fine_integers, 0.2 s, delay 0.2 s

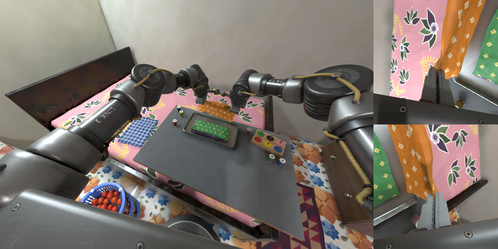R 764 -141 916, 59 -12 -80, 78 -16 60, 2. L 805 48 917, 60 -12 -79, -78 16 -61, 2. Base. Head 12 47. Camera 128 17 1397, 67 15 -73, 21 -98 0
76416,-14097,91647,20080,16332,5494,211,80491,4767,91685,-16665,20523,-6944,226,0,0,0,2137,8177

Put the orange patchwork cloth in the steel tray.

71949,-12966,86009,20488,16773,5061,324,75918,5986,86071,-17067,20941,-6307,0,-2,0,-2,2137,8177
